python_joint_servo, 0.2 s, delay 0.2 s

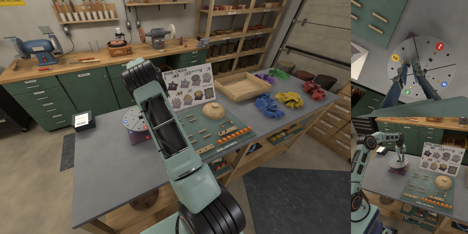R joints -8 56 -21 61 19 66 122, 671 -32 133, 0 0 -100, -71 71 0, 18. Torso joints 454. Base. Camera -5 99 716, 66 -31 -68, -43 -90 0
arm.servo_j([-0.134, 0.973, -0.373, 1.069, 0.336, 1.159, 2.132])
arm.gripper.move(0.018)
torso.move(0.454)
base.move(0.000, 0.000, 0.000)

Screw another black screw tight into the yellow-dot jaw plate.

arm.servo_j([-0.040, 0.944, -0.184, 1.080, 0.170, 1.130, 1.279])
